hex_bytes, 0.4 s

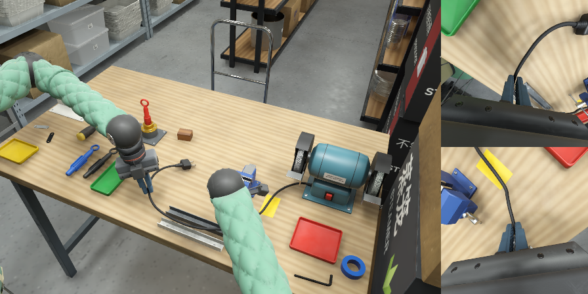R 48 792 578, 17 96 23, 51 12 -85, 6. L -216 769 683, 17 98 -8, 97 -15 21, 6. Camera 833, 0 66 75, 100 0 0

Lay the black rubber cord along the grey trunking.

8228747DF7C37AF7DCFFF87076E8818707607B8FEF
